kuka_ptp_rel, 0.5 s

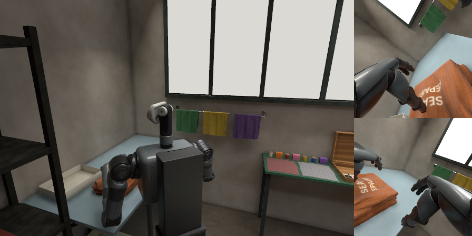R joints 23 30 -69 127 -34 -98 95, 461 -21 975, 50 9 -86, 82 -35 45, 74, tips 16 1 124, 28 92 125, 6 92 125, -17 93 121. L joints 3 12 2 111 -148 45 147, 608 146 959, 58 -2 -81, -72 44 -53, 90, tips 17 7 124, 28 -100 125, 6 -100 125, -17 -101 121. Torso joints 678. Base. Camera -793 310 1680, 89 -39 -26, -40 -92 -1

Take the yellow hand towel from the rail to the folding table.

R: PTP_REL {A1 -0.07, A2 0.06, A3 -0.05, A4 0.09, A5 -0.08, A6 -0.03, A7 0.01}
R: GRIP(74.1)
L: PTP_REL {A1 0.03, A2 -0.13, A3 -0.08, A4 -0.04, A5 -0.16, A6 -0.04, A7 0.03}
L: GRIP(89.7)
SET_base({forward 0.0, left 0.0, turn_left -15.75})
